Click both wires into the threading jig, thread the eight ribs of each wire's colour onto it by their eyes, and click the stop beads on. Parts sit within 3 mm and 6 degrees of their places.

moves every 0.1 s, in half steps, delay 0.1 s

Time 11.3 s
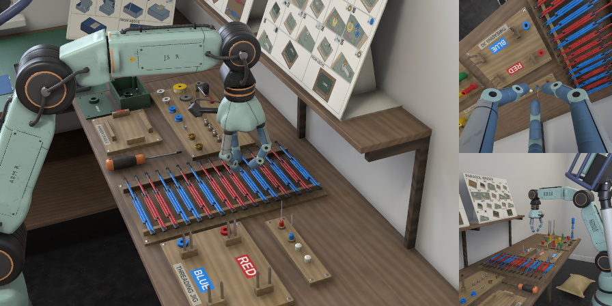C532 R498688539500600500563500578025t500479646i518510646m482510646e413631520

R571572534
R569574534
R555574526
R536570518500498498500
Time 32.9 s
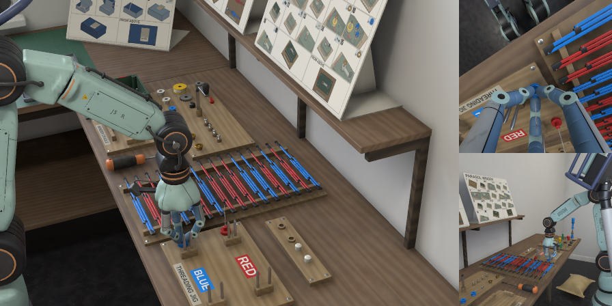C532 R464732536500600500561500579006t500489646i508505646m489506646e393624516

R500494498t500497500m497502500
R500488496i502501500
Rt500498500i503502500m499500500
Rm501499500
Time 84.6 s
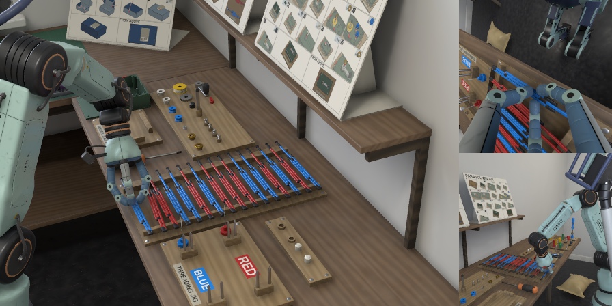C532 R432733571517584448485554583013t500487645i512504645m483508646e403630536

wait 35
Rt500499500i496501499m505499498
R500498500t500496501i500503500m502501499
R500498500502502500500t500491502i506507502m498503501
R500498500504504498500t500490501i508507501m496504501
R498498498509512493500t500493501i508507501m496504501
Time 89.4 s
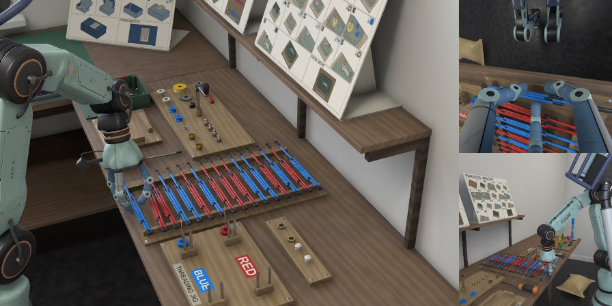C532 R432733569510596475513523596032t500476647i521512646m479512646e398625520

R505502489531500514500
R505502491527500509500
R505500494521500506500
hold
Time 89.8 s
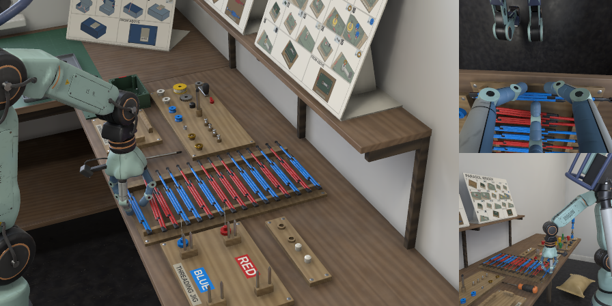C532 R433734567501600497512503599032t500476647i521512646m479512646e391623511

hold
R500502500500500500500
hold
R500500500t500505500i496498500m504497500
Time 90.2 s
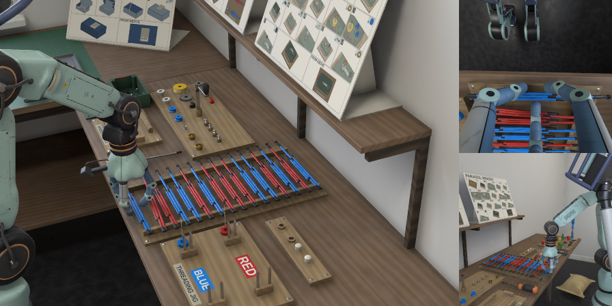C532 R433734567500600500512500599032t500476647i521512646m479512646e390623510

hold
R500502500500500502500t500505500i496498500
Rt500505500i496498500
Rt500499500i496498500m500500499
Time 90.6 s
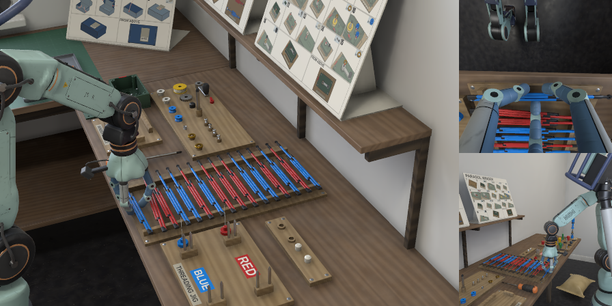C532 R433734567500600500512500599024t500481647i518510646m482510647e390623510

Rt500499500i496498500
Ri495497500
Rt500501500i499500500
Rt500504498i496498497m505497498
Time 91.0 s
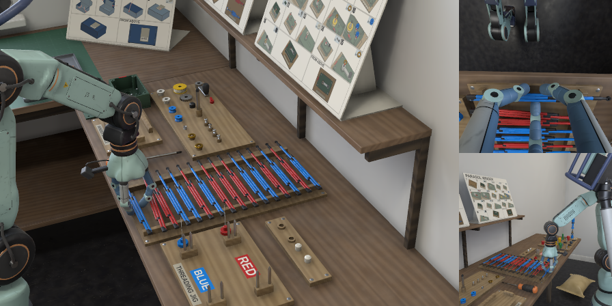C532 R433734567500600500512500599023t500480647i515508647m481511646e390623510

Rt500506497i494497496m508496497
hold
R500498500
R500494500
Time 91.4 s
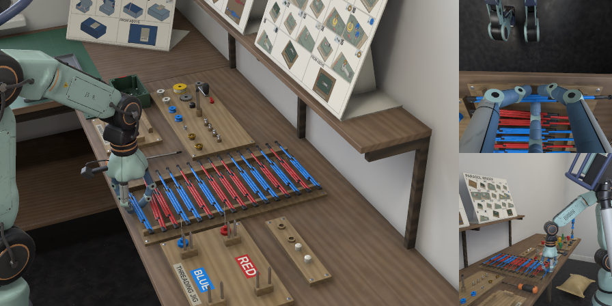C532 R433734567500600500512500599017t500484645i512505645m482510646e390623510

R502488500m507496497
R504482502
R504486502
Ri495501498
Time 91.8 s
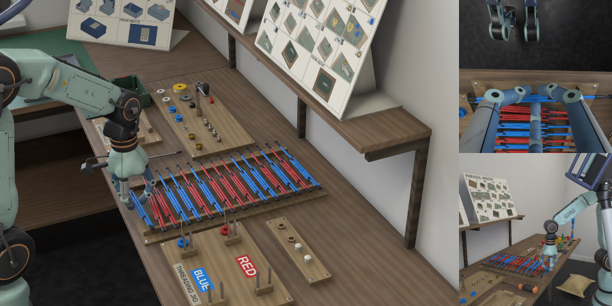C532 R433732567500600500512500599017t500484645i512505645m482511646e390623509

hold
Rt500502500i495501499
R500498500
R500482498
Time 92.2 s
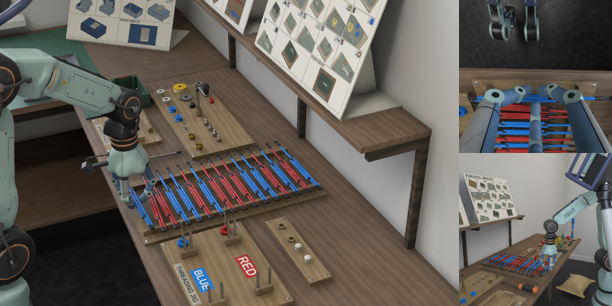C532 R434731568500600500512500599017t500484645i512505645m482510646e389623509

R502460496
R507436491500500498500
R514424481
R531434455500502498500
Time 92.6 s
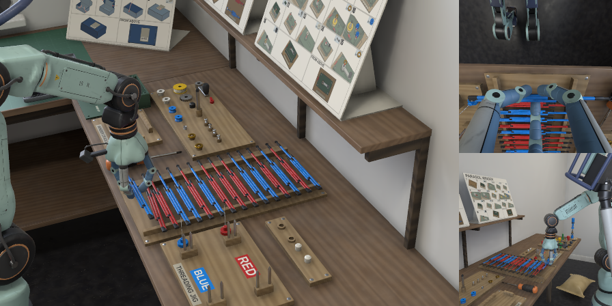C532 R435721566500600500512500599017t500485646i512505645m482510646e386622505

R548456429500502498500
R558478412500500498500
R561494410500500498500i495501498
R563500408498502496500
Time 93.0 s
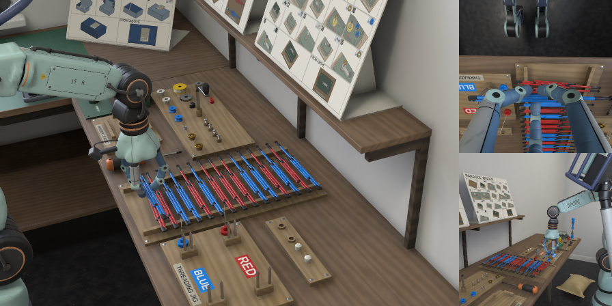C532 R445713551501600502512498599017t500485646i512505645m482510646e377622503

R561502406
R561502404
R563502407498500496500
R563506407
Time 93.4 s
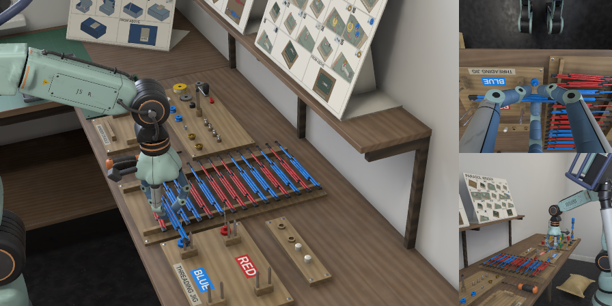C532 R457713533502600502513498599017t500485646i512505645m482510646e376622512

R559510410
R556516418498502498500t500503499
R546520431498502496500
R534518450i495502499
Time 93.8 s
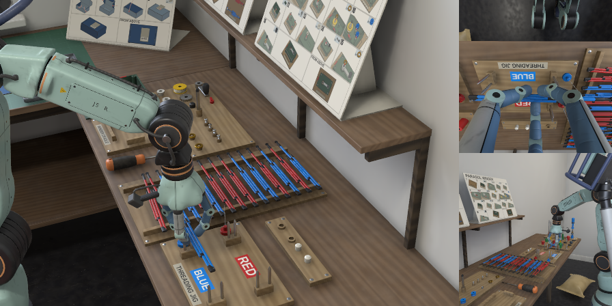C532 R471715513504600503513496599017t500485646i512505645m482510646e386623517

R522514468t500502499
R512510485i496499498
R503504494
hold
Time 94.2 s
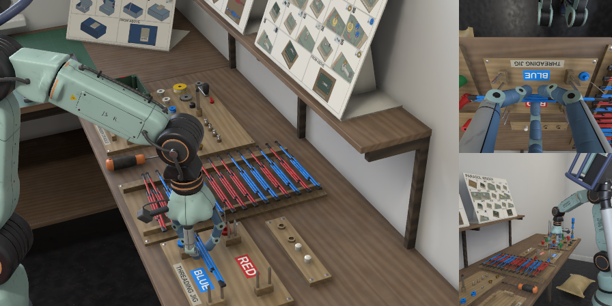C532 R475717507505600503514497599017t500485645i512506645m482511646e392624518

R500500500
hold
R500502502496500498500
R500504504494500497500i496501499
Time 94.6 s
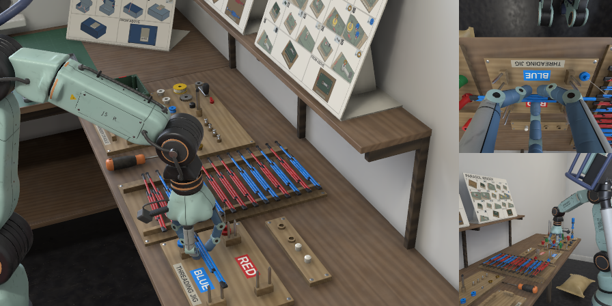C532 R475717507506600502514497599016t500485645i512505645m482511646e392624518

R500504502
R500506500
R500508500
R500508500
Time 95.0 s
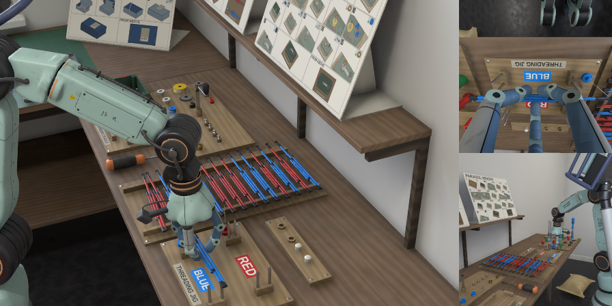C532 R475719507507600500514499599017t500485645i512505645m482511646e391623518

R500510500
R500510500
R500508502
hold
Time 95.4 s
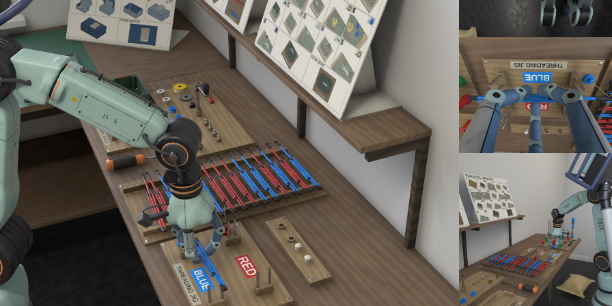C532 R475720507507600500514499599017t500485645i512505645m482511646e392624517

R500500500
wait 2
R498504498502502500500
R496510496502504500500
R498516498502504502500m507495497
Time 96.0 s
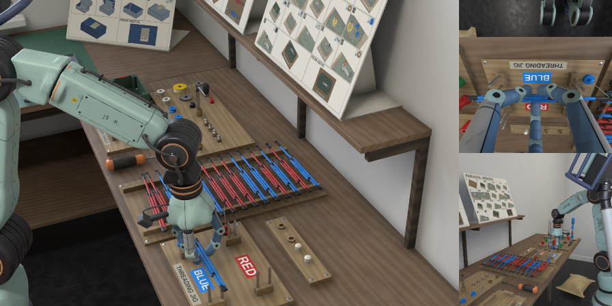C532 R475721507507600500514499599017t500485645i512505645m482511646e392624517

R498522500i496501499
R500532500500500500500
R500536500
R500534500m507496497
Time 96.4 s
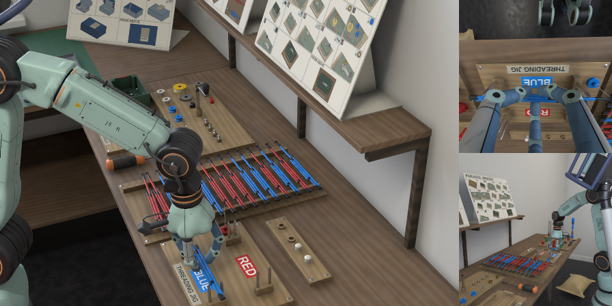C532 R474726507506600501516498599017t500485645i512505645m481510646e394624517

R500528498
R500520498
R500512500
hold
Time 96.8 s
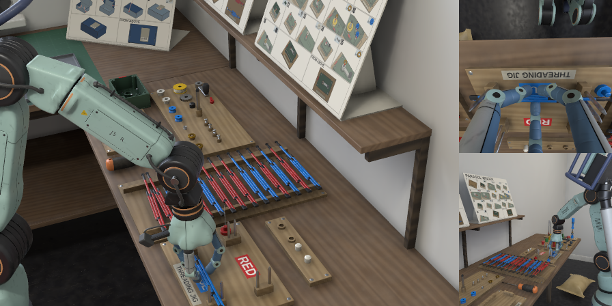C532 R474732507506600501516498599017t500485645i512505645m481510646e397625517

Ri495502498
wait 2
Rt500501500i498501500m504498499
Rt500499500i500500501m501500500
Rt500498500i502501500m498501500
Rt500496500i504502500m496502500
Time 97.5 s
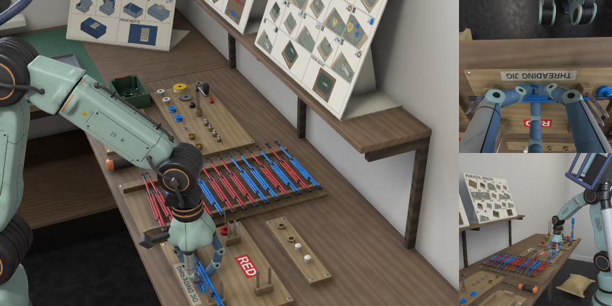C532 R474733507506600501516498599018t500485645i512505645m481511647e398625517

Rt500496500i504503500
Ri503502500
Rt500496501i504504501m501499500
Ri504504501m502499500
